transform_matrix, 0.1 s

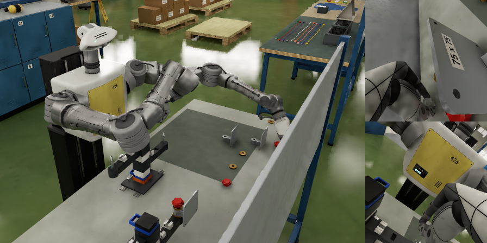R 363 43 229, -7 -1 -100, -100 -2 7, 0, tips 18 42 130, 20 55 135, 7 48 68, -11 46 61. L 837 441 26, 47 18 -86, -41 91 -4, 6, tips 16 -35 134, 17 -65 135, 7 -49 68, -11 -46 60. Base. Camera 1089 -985 940, -44 75 -50, 86 52 1
right matrix: 0.020 -0.997 -0.070 0.363 -1.000 -0.019 -0.012 0.043 0.011 0.070 -0.997 0.229; gripper: 0.000; thumb: 0.018 0.042 0.130; index: 0.020 0.055 0.135; middle: 0.007 0.048 0.068; ring: -0.011 0.046 0.061
left matrix: -0.781 -0.411 0.471 0.837 -0.372 0.911 0.178 0.441 -0.502 -0.037 -0.864 0.026; gripper: 0.006; thumb: 0.016 -0.035 0.134; index: 0.017 -0.065 0.135; middle: 0.007 -0.049 0.068; ring: -0.011 -0.046 0.060
base: 0.000 0.000 0.000

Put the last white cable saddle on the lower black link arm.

right matrix: 0.020 -0.997 -0.070 0.363 -1.000 -0.019 -0.013 0.043 0.011 0.070 -0.997 0.229; thumb: 0.029 0.091 0.095; index: 0.031 0.007 0.091; middle: 0.007 0.048 0.070; ring: -0.011 0.045 0.063
left matrix: -0.782 -0.409 0.470 0.818 -0.373 0.912 0.173 0.443 -0.500 -0.040 -0.865 0.025; gripper: 0.000; thumb: 0.018 -0.056 0.127; index: 0.020 -0.045 0.127; middle: 0.007 -0.049 0.067
